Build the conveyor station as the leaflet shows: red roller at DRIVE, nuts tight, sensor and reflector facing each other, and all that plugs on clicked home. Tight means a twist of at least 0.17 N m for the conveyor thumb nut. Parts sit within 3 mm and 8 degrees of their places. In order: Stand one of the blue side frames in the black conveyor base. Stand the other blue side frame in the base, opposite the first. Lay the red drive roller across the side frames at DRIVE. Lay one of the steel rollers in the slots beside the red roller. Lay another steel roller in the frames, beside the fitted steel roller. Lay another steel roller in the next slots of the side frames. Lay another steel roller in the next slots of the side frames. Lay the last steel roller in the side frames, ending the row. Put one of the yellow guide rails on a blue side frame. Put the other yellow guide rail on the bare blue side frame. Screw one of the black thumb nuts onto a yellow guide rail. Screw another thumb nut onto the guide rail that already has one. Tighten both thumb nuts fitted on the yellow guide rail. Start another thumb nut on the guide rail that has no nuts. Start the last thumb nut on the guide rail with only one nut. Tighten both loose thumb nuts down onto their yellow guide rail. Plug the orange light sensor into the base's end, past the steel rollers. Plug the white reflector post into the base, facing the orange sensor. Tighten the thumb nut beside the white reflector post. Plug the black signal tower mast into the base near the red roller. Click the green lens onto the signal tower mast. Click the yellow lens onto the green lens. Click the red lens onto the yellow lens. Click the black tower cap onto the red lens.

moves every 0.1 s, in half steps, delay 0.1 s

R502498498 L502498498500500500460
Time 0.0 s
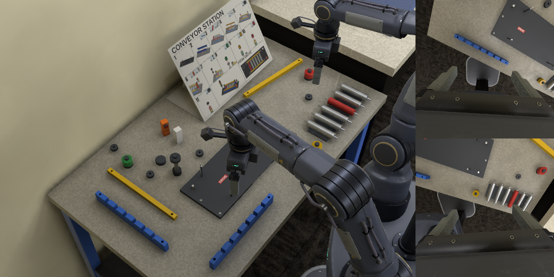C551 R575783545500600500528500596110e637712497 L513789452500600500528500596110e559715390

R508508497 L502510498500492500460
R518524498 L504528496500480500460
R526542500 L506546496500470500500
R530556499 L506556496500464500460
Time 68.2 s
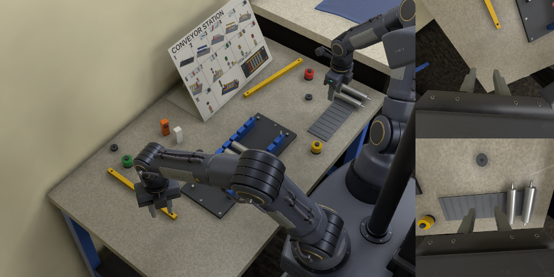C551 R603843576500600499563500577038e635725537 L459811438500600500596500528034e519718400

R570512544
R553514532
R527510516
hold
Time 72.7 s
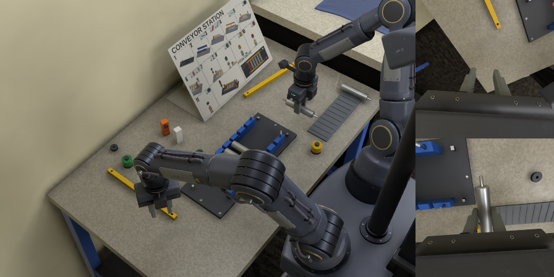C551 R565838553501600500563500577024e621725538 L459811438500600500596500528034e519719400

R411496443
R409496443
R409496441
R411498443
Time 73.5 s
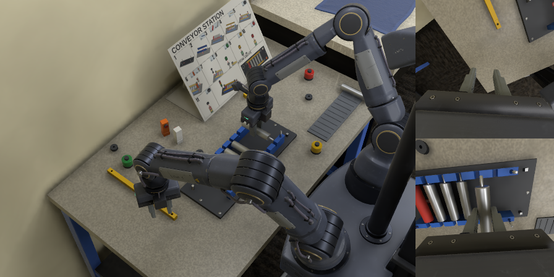C551 R528839530501600500563499577024e591732537 L459812438500600500596500528034e519719400

R498532498e483522513
R502510502e495508506
hold
hold
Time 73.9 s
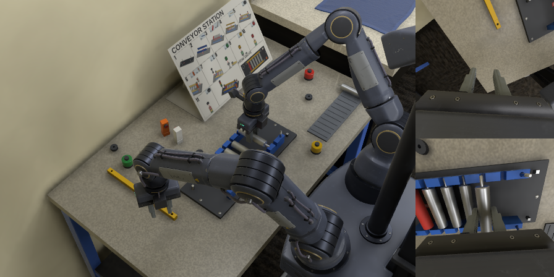C551 R526845530500600500563500577024e586736539 L459811438500600500596500528034e519718400

hold
hold
R504498500
R504498502
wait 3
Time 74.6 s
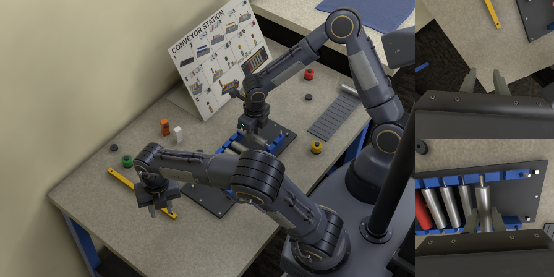C551 R527845530500600500563500577024e586736539 L459811438500600500596500528034e519718400

R502520498
R502538498
R502536500
R502522500
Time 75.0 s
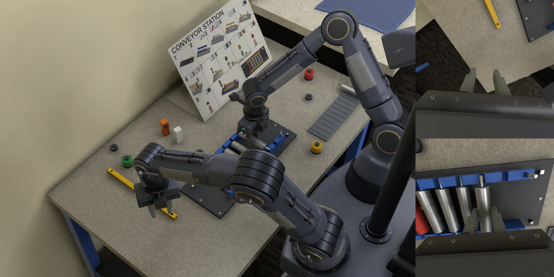C551 R527850530500600500563500577024e584738539 L459812438500600500596500528034e519718400

R502518500
R504518500
R502510500
hold
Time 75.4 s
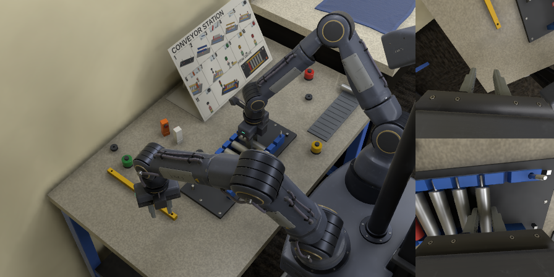C551 R527854530500600500563500578024e582740540 L459812438500600500596500528034e519718400

hold
hold
R502500500500500500510
R502500500500500500508
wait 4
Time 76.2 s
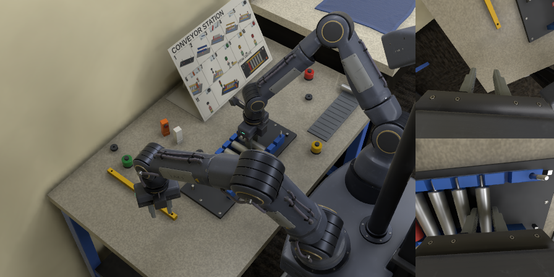C551 R527854530500600500563500577032e581740540 L459812438500600500596500528034e519718400

hold
hold
R502462500
R506428501
R529422516
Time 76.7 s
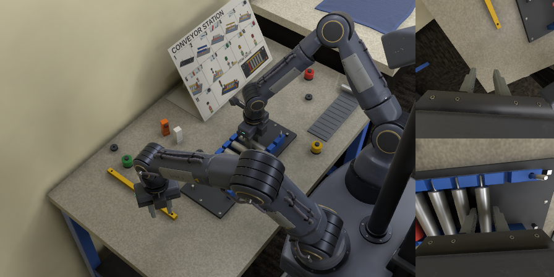C551 R526852530500600500563500577032e582739540 L459812438500600500596500528034e519718400

R555442533500500500506
R576468550
R587490557
R589502559
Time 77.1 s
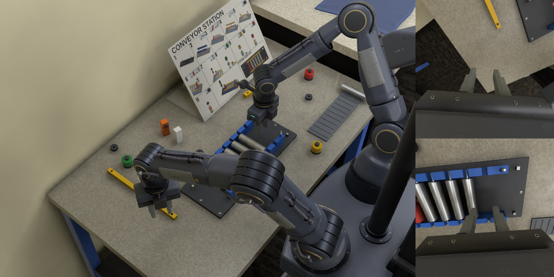C551 R536839536500600500563500577037e597731539 L459812438500600500596500528034e519718400

R591504561e571490512
R591504559
R593506560
R593506558
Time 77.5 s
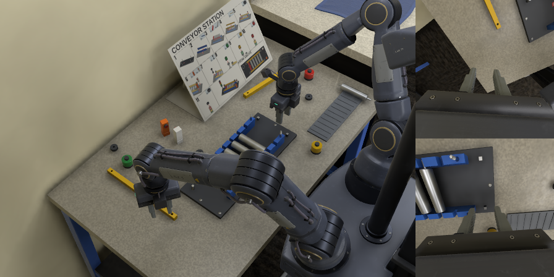C551 R555840549500600500563500577038e612728541 L459812438500600500596500528034e519718400

R591506561
R591504561
R589504559
R593504558500500500500
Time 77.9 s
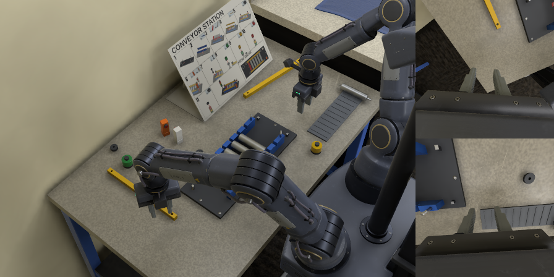C551 R574842561500600500563500577038e624726540 L459811438500600500596500528034e519718400

R591504557
R589504559
R591504561
R591506559e539512505
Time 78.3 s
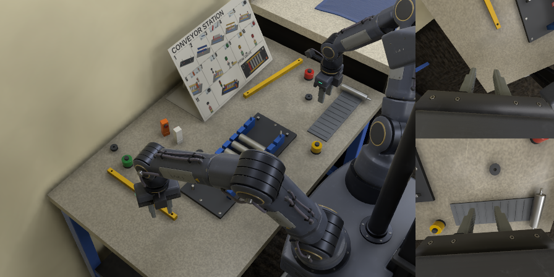C551 R594843574500600500563500578038e633726539 L459811438500600500596500528034e519718400

R593506560
R587506555
R583504553
R570508544
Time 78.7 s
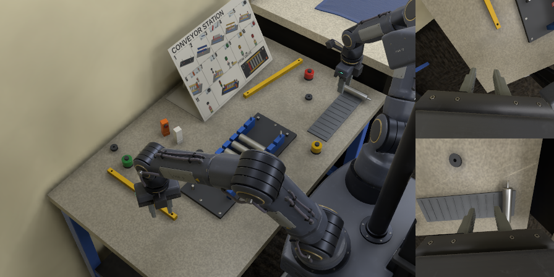C551 R613844587500600500563500578038e641729541 L459811438500600500596500528034e519719400

R549510530
R527508516
R510502505
hold
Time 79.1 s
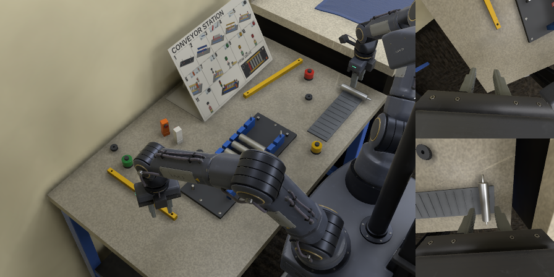C551 R624846594500600500563500578038e644732543 L459811438500600500596500528034e519719400

hold
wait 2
R500498496
R498498496
hold
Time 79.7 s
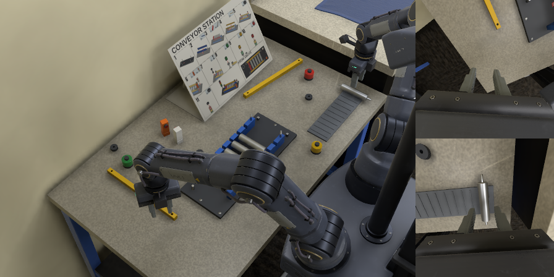C551 R624846594500600500563500577038e644732543 L459811438500600500596500528034e519719400

R500498498500498500500
hold
hold
R502540498
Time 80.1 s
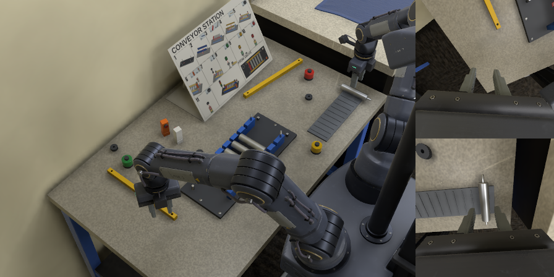C551 R624846594500600500563500578038e644732543 L459811438500600500596500528034e519719400

R502576496
R502572496
R502542498
R502514498502502500500
